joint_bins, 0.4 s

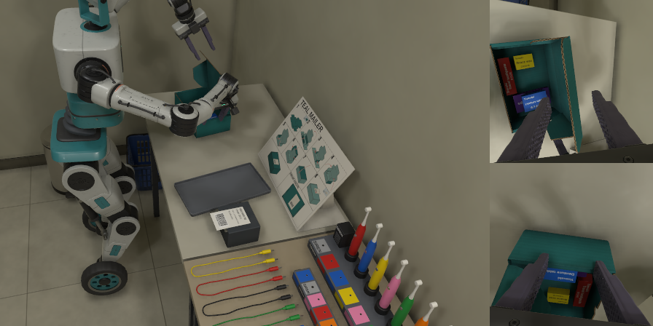R joints 80 34 -87 88 102 -71 -53, 479 -61 886, -10 41 -90, -97 -23 0, 66. L joints 123 24 -95 108 94 -92 7, 465 83 1114, 44 11 -89, 86 23 45, 60. Torso joints 358. Base. Camera 138 -1569 1997, 24 72 -65, 97 -24 9

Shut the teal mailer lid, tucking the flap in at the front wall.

128 128 128 128 128 128 128 131 118 125 131 80 156 115 125 118 128 128 128 128
